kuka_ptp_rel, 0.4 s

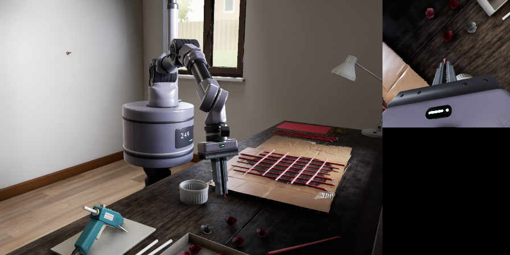R joints 38 70 52 -11 52 -24, 574 -413 817, 20 -11 -97, -49 -87 0, 6. Torso joints 124. Camera 991 -1205 1200, -54 81 -22, 83 56 1

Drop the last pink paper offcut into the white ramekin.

PTP_REL {A1 3.65, A2 -4.06, A3 5.59, A4 -5.25, A5 10.39, A6 -8.08}
GRIP(0.1)
